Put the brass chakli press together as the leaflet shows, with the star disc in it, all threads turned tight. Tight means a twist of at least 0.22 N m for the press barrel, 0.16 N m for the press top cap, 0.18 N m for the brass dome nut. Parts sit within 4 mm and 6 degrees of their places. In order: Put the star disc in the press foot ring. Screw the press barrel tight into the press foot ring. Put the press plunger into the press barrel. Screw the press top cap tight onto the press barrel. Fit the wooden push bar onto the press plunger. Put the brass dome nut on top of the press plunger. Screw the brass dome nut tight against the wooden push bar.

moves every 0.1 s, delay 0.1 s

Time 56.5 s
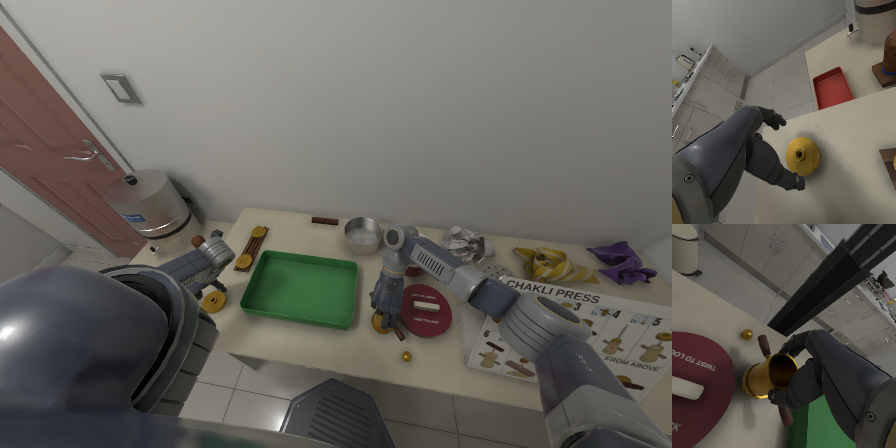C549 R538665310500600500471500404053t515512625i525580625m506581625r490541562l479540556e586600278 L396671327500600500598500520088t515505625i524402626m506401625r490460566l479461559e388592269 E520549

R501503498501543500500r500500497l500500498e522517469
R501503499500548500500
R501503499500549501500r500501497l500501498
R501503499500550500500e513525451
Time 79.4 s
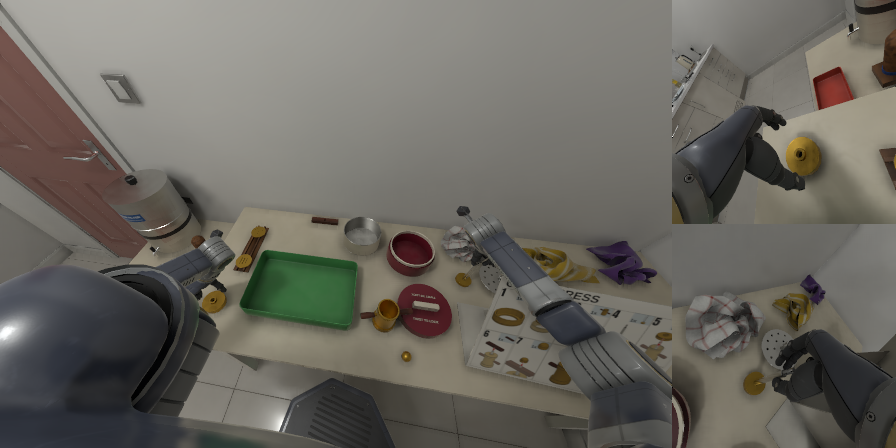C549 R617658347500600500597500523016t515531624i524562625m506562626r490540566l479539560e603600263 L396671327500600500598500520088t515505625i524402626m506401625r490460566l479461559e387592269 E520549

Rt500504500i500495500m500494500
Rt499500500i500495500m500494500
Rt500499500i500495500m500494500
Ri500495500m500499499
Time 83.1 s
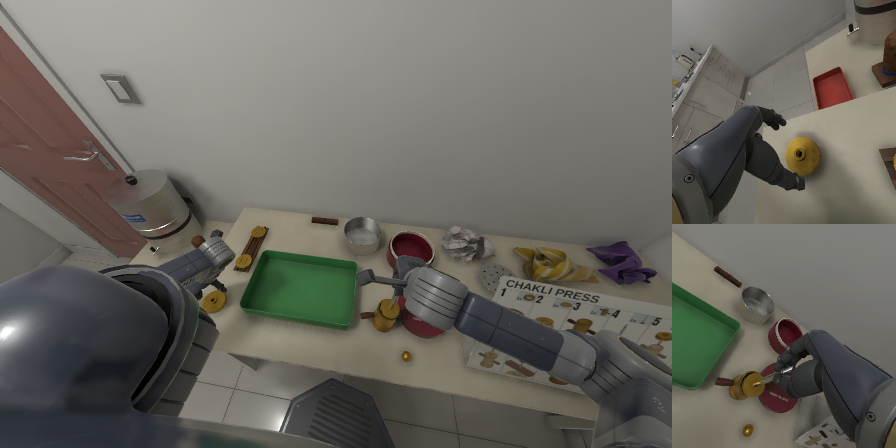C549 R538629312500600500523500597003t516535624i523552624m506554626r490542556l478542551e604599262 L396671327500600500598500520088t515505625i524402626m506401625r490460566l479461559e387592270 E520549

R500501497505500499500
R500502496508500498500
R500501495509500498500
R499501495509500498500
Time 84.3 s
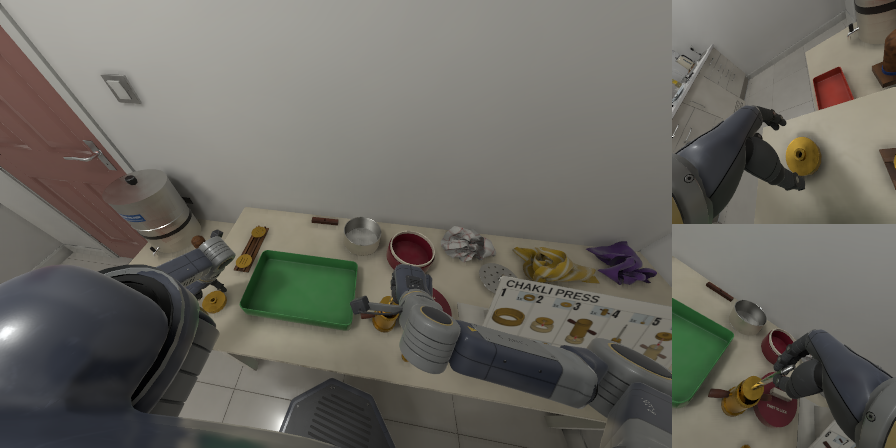C549 R538631310504598519523480595003t516535624i523552625m507554626r490543556l478542551e605601260 L396671327500600500598500520088t515505625i524402626m506401625r490460566l479461559e388592270 E520549

R502498495
R502499495
hold
hold
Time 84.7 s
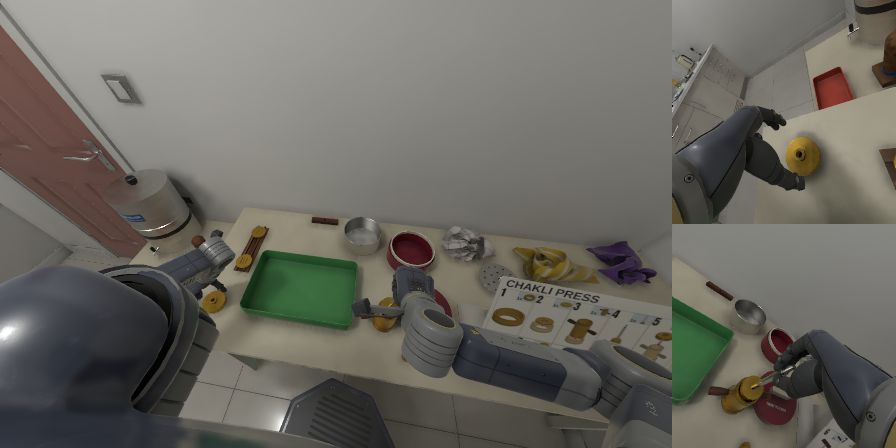C549 R538631309504598519523480595003t516535624i523552625m507554626r490543556l478542551e606601259 L396671327500600500598500520088t515505625i524402626m506401625r490460566l479461559e388592270 E520549

hold
R499499499
R499500500
R499501500
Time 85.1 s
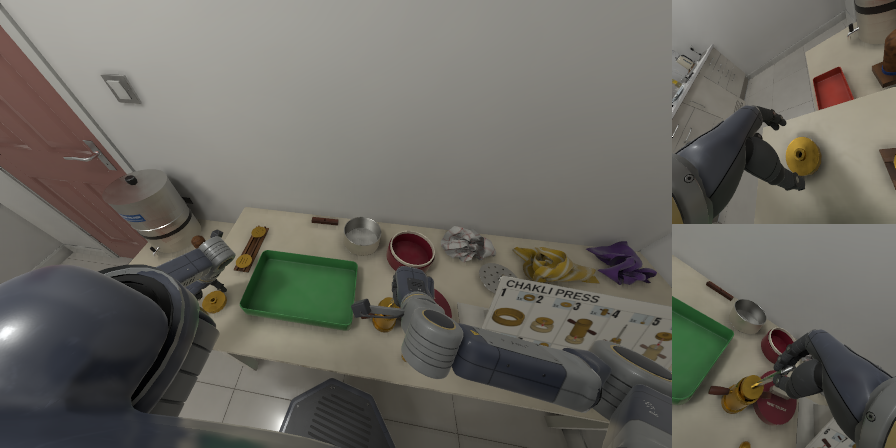C549 R538631309504598519523480595003t516535624i523552625m507554626r490543556l478542551e605601259 L396671327500600500598500520088t515505625i524402626m506401625r490460566l479461559e388592270 E520549

R499502500
R499503499
R500503499500500500500e501498501
R502503502496500501500e501497501
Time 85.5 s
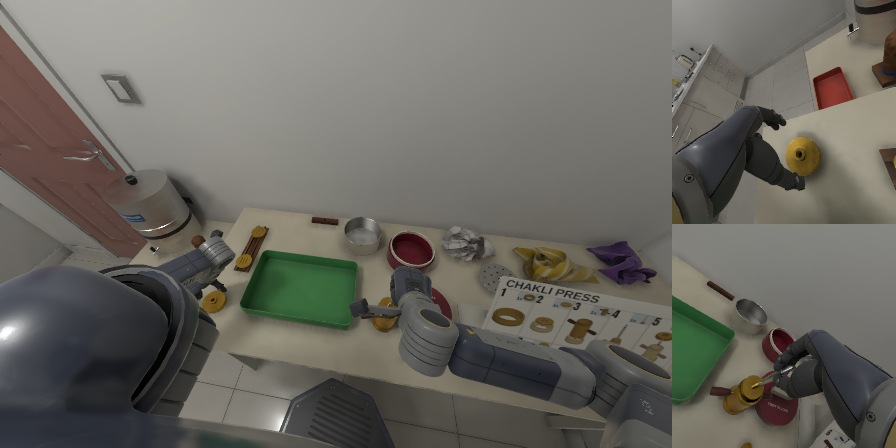C549 R537632309504598519523480595003t516535624i523552625m507554626r490543556l478542551e605601259 L396671327500600500598500520088t515505625i524402626m506401625r490460566l479461559e388592270 E520549

R503503504491500502500e501498501
R503504507488500503500
R503504508487500503500
R502503505490500502500
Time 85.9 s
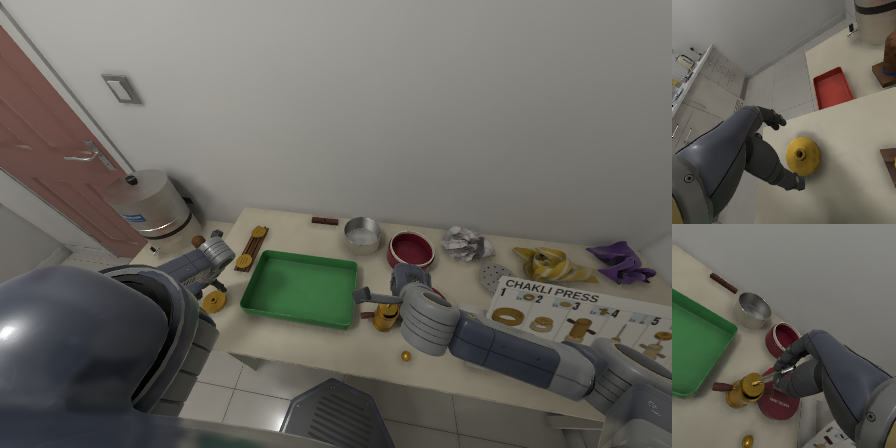C549 R538633312502600508523491597003t516535624i523552625m507554625r490543556l478542551e605600261 L396671328500600500598500520088t515505625i524402626m506401625r490460566l479461559e388592270 E520549

hold
hold
hold
R500499497502500500500
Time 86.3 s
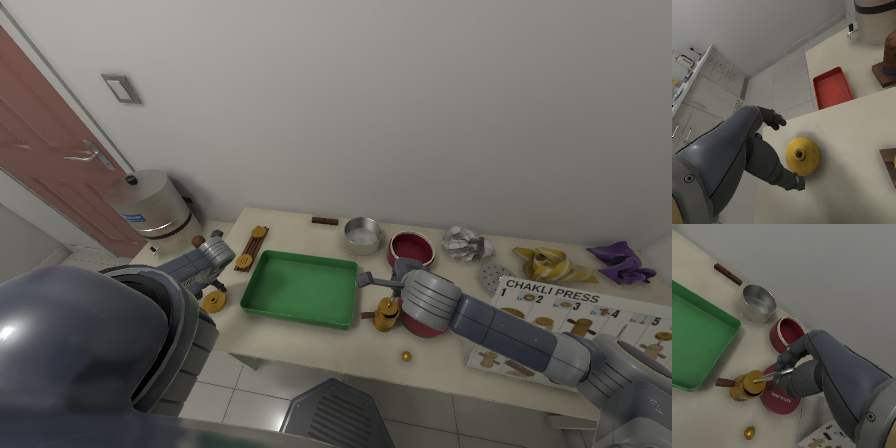C549 R538633313500600500523500597003t516535624i523552625m507554625r490543556l478542551e605600262 L396671328500600500598500520088t515505625i524402626m506401625r490460566l479461559e388592270 E520549

R500496495505500499500
R499497494508500498500
R499497492509500498500
R498498491510500498500
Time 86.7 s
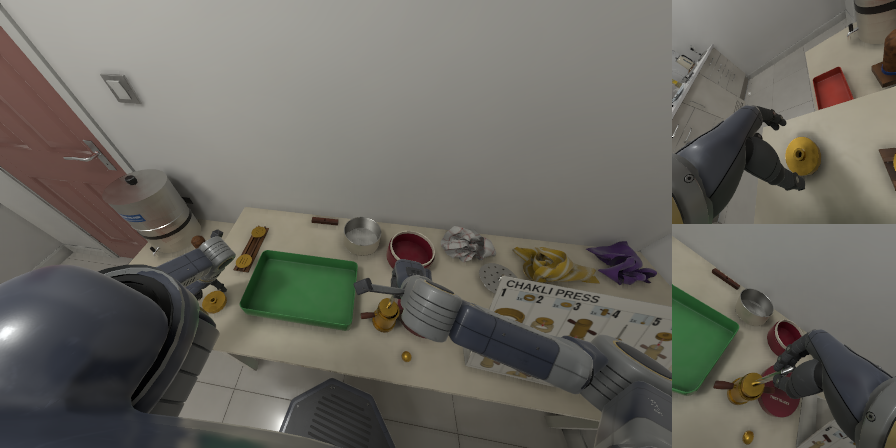C549 R538632311502600507523493597003t516535624i523552625m507554626r490543556l478542551e605600260 L396671327500600500598500520088t515505625i524402626m506401625r490460566l479461559e387592269 E520549

R499499492510500498500
R500499495
R500499497502500499500e501497503
hold
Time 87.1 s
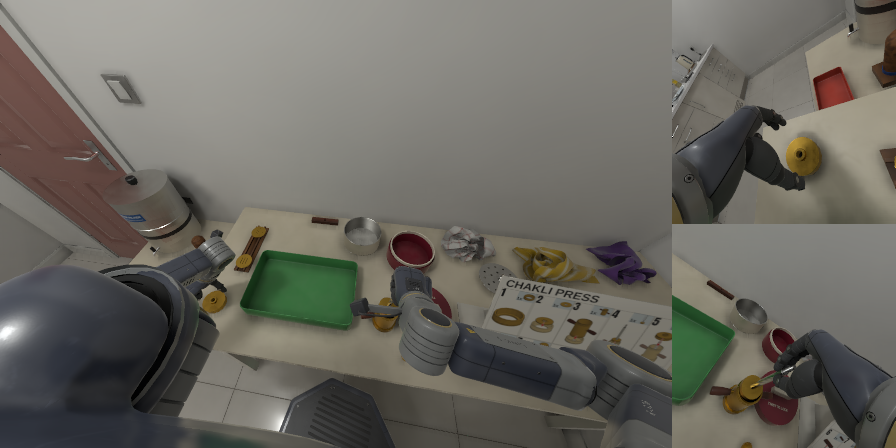C549 R537632310504598519523481595003t516535624i523552625m507554626r490543556l478542551e605601259 L396671327500600500598500520088t515505625i524402626m506401625r490460566l479461559e388592270 E520549

hold
R502498499
R502497498
R502500498
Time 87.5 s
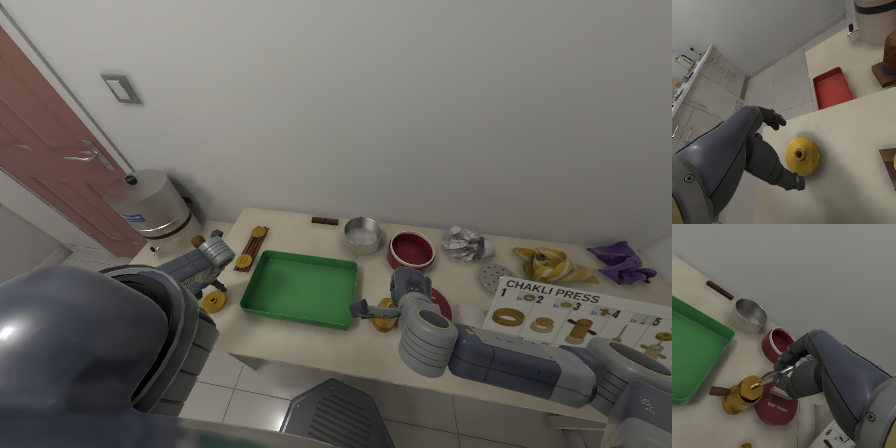C549 R538632309505598519523480595003t516535624i523552625m507554626r490543556l478542551e605600260 L396671327500600500598500520088t515505625i524402626m506401625r490460566l479461559e388592270 E520549

R502503498499500500500
R502504501496500501500
R501503505492500502500
R502502508488500503500
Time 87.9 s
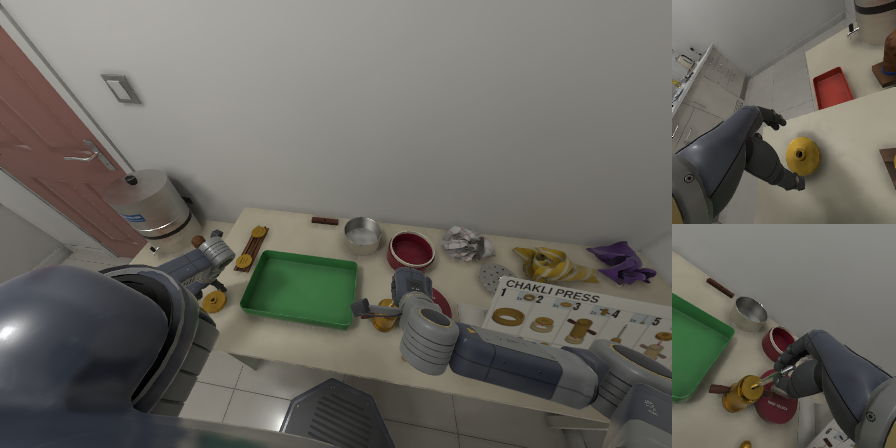C549 R538633310505599516523483596003t516535624i523552625m507554626r490543556l478542551e606600259 L396671327500600500598500520088t515505625i524402626m506401625r490460566l479461559e388592270 E520549

R502501509487500504500
R502500505491500503500
hold
hold
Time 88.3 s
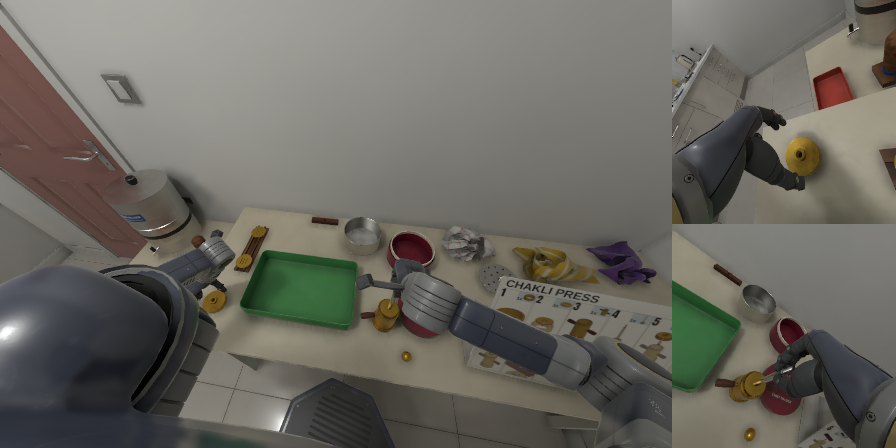C549 R538634313500600500523500597003t516535624i523552625m507554626r490543556l478542551e605600261 L396671327500600500598500520088t515505625i524402626m506401625r490460566l479461559e388592270 E520549

hold
R501495498t498508498i500499500m499493497
R500489498t498507498e501494506
R500486499t498506498i500499500m499494497r500500501l500500501
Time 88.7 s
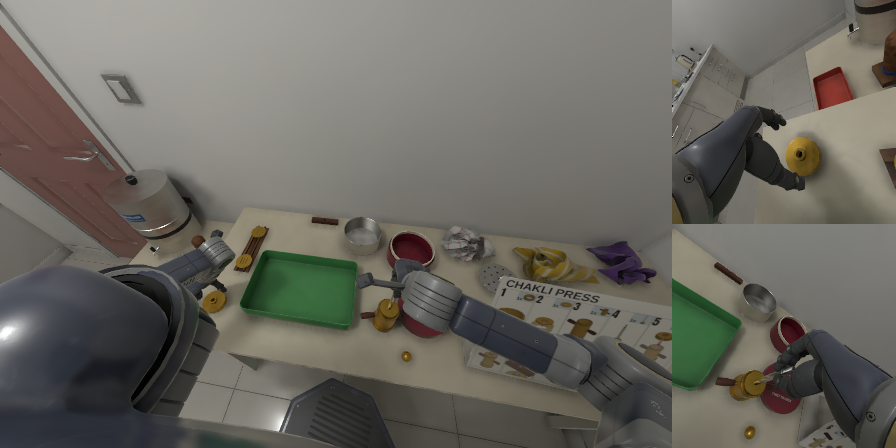C549 R539633312500600499523501597004t516535624i524553625m506554626r490543556l478542551e605600261 L396671327500600500598500520088t515505625i524402626m506401625r490460566l479461559e388592270 E520549

R500487499t499505498r500499502
R500491498m500497499r500499502l500499502
Rt501502500i499498499r500499502l501499502
Ri499497499r500500502
